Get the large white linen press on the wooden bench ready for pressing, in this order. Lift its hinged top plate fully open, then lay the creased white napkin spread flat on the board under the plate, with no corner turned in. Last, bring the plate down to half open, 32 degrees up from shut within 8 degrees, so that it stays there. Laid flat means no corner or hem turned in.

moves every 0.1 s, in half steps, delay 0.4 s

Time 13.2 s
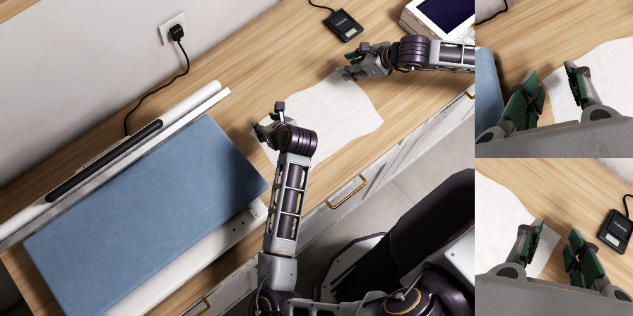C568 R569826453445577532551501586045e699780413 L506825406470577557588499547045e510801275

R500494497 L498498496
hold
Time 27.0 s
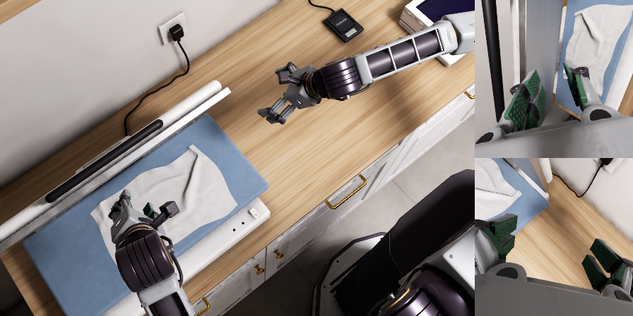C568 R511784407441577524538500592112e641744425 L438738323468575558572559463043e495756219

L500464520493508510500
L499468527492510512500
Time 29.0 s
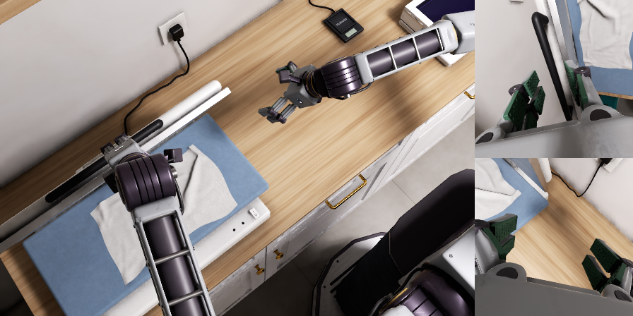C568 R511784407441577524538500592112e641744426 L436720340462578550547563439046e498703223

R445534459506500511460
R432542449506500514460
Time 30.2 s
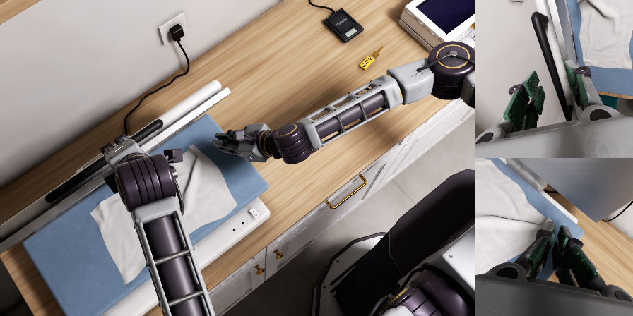C568 R473807382426561530537499593000e609759402 L436720340462578550548563439046e499702223

R502530507
R506526506
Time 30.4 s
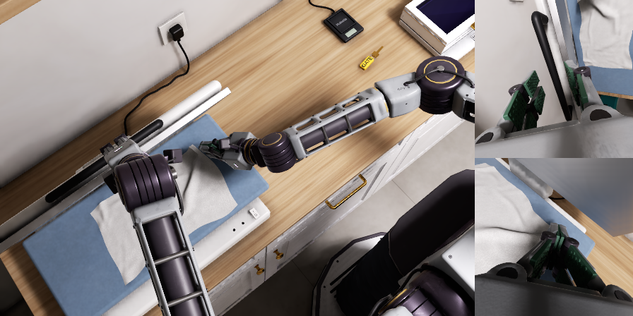C568 R464811381425559530537499593000e603761394 L436720340462578550548563439046e499702223

R509520505
R510514504
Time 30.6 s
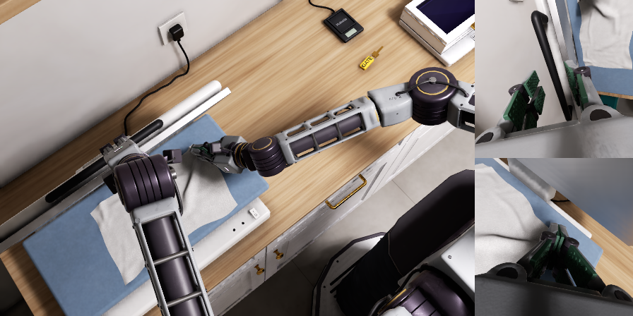C568 R462815381424558530537500593000e602763391 L436720340462578550548563439046e499702223

R513506507
R516506510
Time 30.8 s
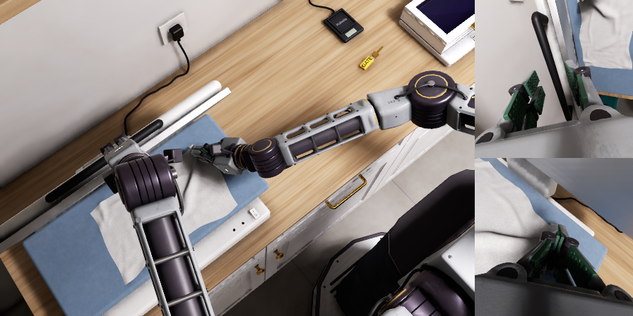C568 R462818382424557530537500593000e602764391 L436720340462578550547563439046e499702223

R520506514
R522506515
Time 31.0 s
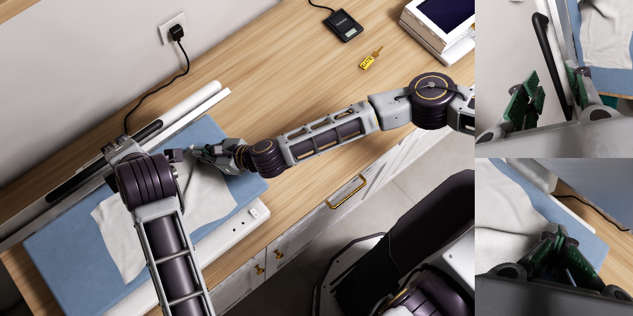C568 R462819382423557530537500593000e602765391 L436720340462578550547563439046e499702223

R522504515
R520502514
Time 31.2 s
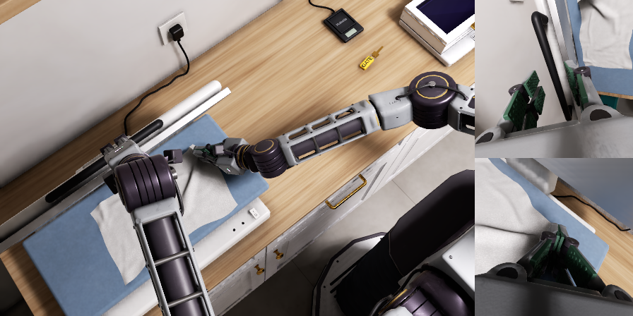C568 R463819383423557530536500593000e603766392 L436720340462578550548563439046e499702223

R516492510e503490508
R513480507
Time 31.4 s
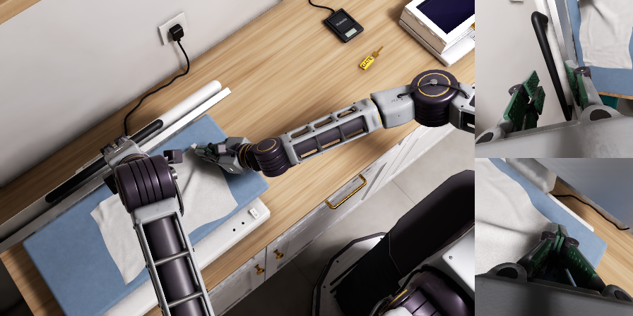C568 R465819384423557530536500593000e605766394 L436720340462578550547563439046e499702223

R516464504
R524456504501500499526
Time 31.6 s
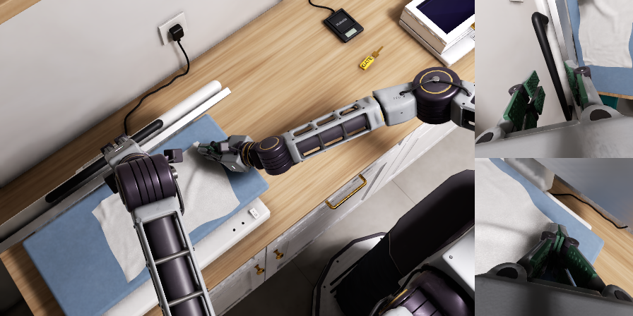C568 R467819385423557530536500593000e606766396 L436720340462578550547563439046e499702223

R544448503
R562448510499500499540 L504496498
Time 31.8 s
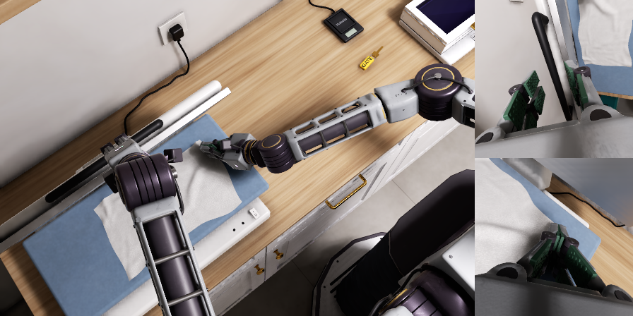C568 R468818386424557530537500593000e607764397 L436720340462578550547563439046e499702223

R577452521497500494540
R583458529496500490540e554470554
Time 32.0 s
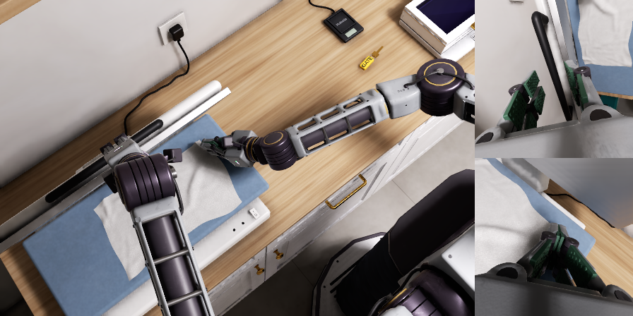C568 R470813386424557530537500593000e609762400 L436720340462578550548563439046e499702223

R577454538494502489540e551462548
R569448547494502486540
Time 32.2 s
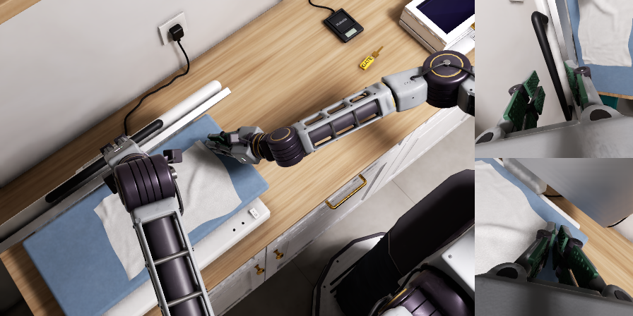C568 R476808387424558530537500593026e614761406 L436720340462578550548563439046e499702223

R563442549495500485529
R563442549494500483500
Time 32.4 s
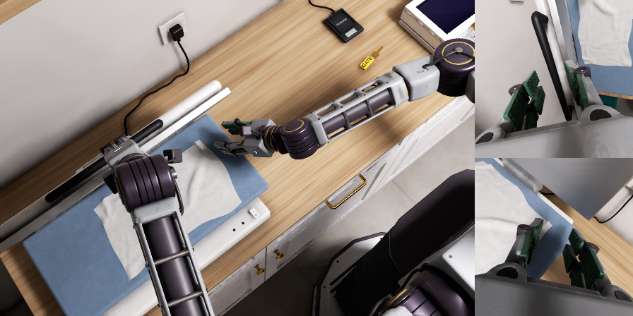C568 R485803390426560529537500593063e621757412 L436720340462578550547563439046e499702223

R566446544494502483500
R564452537493502485500
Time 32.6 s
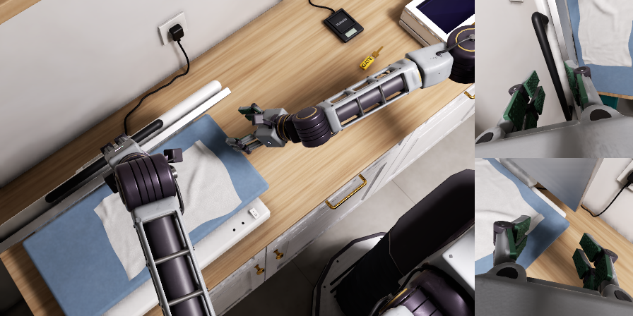C568 R493798395429564528537500593102e627753417 L436720340462578550547563439046e499702223

R553464529494502486500
R539474520496500490500e519476509
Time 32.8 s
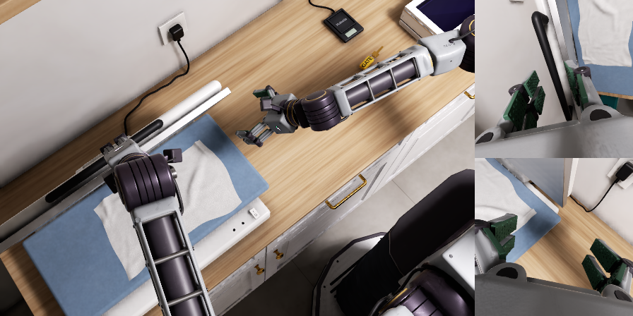C568 R499792401433569527537500593112e632749421 L436720340462578550548563439046e498703223

R520486508497500494500
R509494503
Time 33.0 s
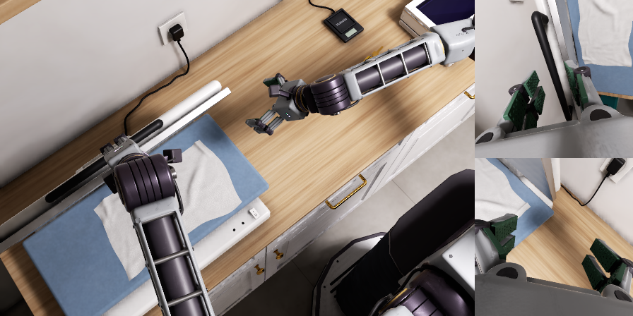C568 R506787405437573526538500593112e638746424 L436720340462578550548563439046e498703223

hold
hold
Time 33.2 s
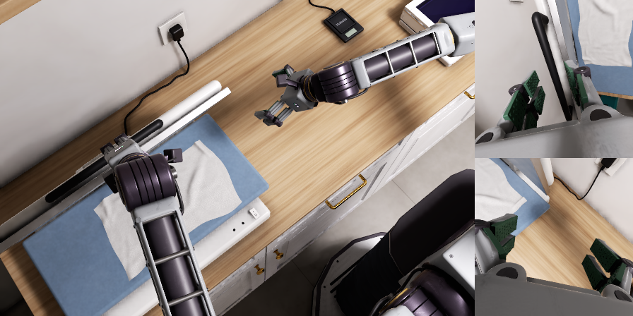C568 R510784407440576524538500593112e641743426 L436720340462578550547563439046e498703223

L499510507
L492524517500500500497
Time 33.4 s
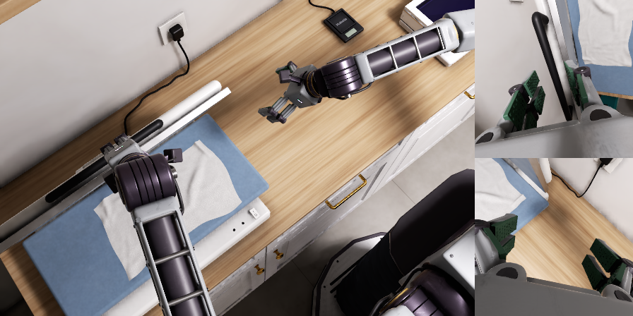C568 R511784407440577524538500592112e641742426 L436720340462578550547563439046e498703223

L485538524
L481542529500500500496
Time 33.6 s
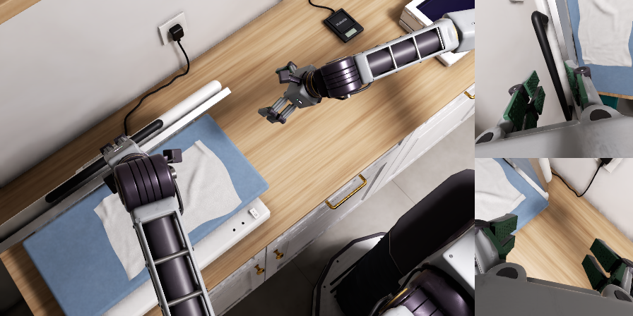C568 R511784407441577524538500592112e641742426 L436720340462578550548563439046e498703223

L484540526
L489530520
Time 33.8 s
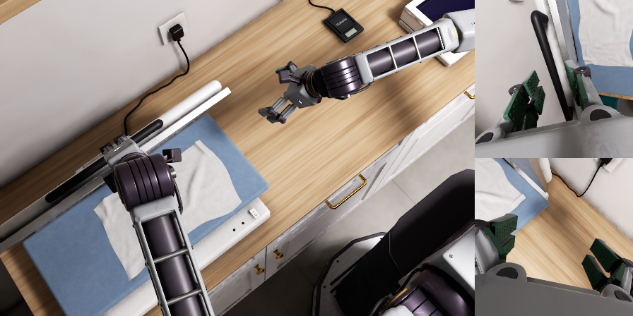C568 R511784407441577524538500592112e641742426 L434723342462578550548563438045e498702224

L496514510
L501500501501500501500
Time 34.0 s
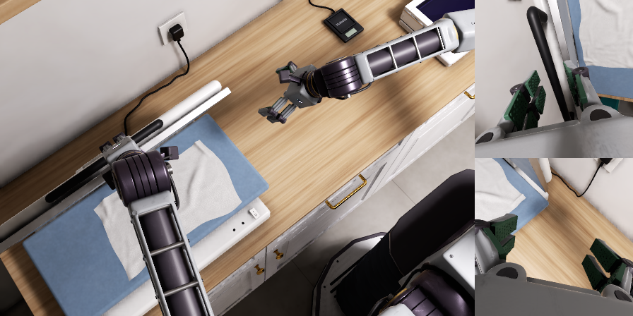C568 R511784407441577524538500592112e641742426 L432728345462578549548562438041e497701227

hold
L506496497501500501473
